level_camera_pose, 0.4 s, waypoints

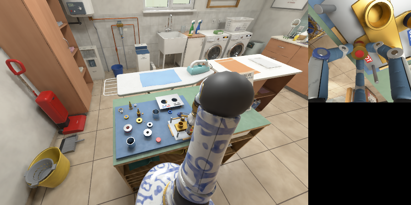R 232 621 410, 0 100 0, 72 0 70, 28, tips 0 -22 146, 20 10 146, -18 12 146. Base. Camera 686, 0 68 73, 100 0 0
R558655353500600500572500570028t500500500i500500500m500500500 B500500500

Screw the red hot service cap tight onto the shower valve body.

R558655353500600500571500571031t500499500i501501500
